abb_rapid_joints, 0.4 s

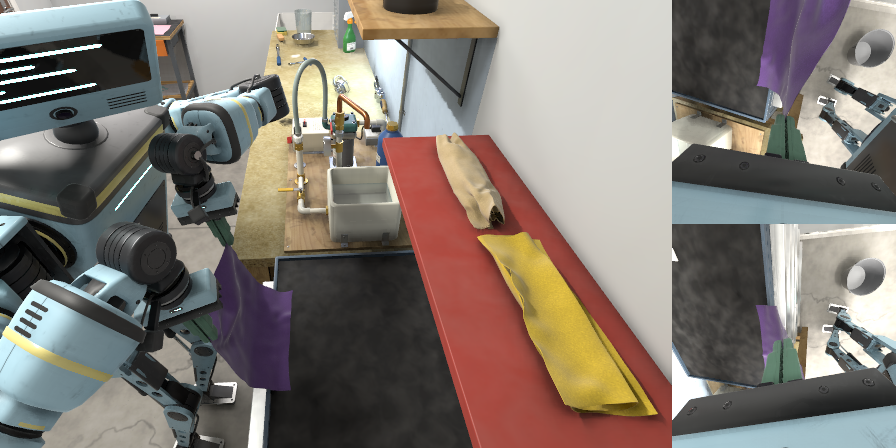R joints 109 67 -68 134 -80 99 -42, 351 -268 188, 20 7 -98, -91 -35 -21, 2. L joints 121 3 -80 111 98 -100 27, 316 -52 192, 21 3 -98, -97 -15 -21, 1. Torso joints 485. Base. Camera 590 -599 746, -6 74 -67, 100 9 0
T_ROB_R: MoveAbsJ [109.3,66.8,-67.6,133.9,-79.6,99.3,-42.5], vmax, fine, tool0;
T_ROB_R: g_MoveTo 1.7;
T_ROB_L: MoveAbsJ [120.9,2.8,-79.9,110.8,97.6,-99.8,27.3], vmax, fine, tool0;
T_ROB_L: g_MoveTo 1.4;
Set_torso [485.4];
Set_base [0.0,0.0,0.0];

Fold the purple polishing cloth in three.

T_ROB_R: MoveAbsJ [108.4,65.5,-67.9,131.8,-82.0,98.4,-43.6], vmax, fine, tool0;
T_ROB_R: g_MoveTo 0.0;
T_ROB_L: MoveAbsJ [120.7,3.4,-81.0,109.5,95.6,-99.9,25.0], vmax, fine, tool0;
T_ROB_L: g_MoveTo 0.3;
